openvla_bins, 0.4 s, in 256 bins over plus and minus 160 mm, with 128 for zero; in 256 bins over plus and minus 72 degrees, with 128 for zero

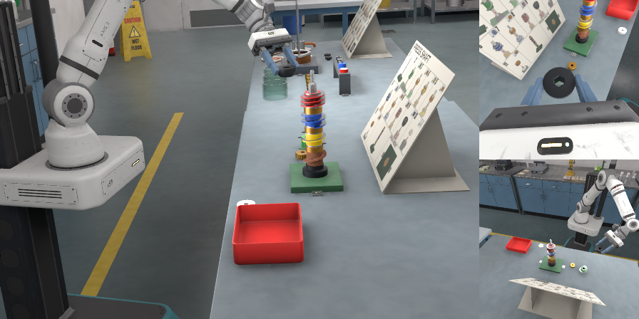R 125 -250 1861, 41 81 -43, -87 22 -44, 56. Camera 1383, -7 -94 -33

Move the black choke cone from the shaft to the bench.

131 193 164 128 128 128 99
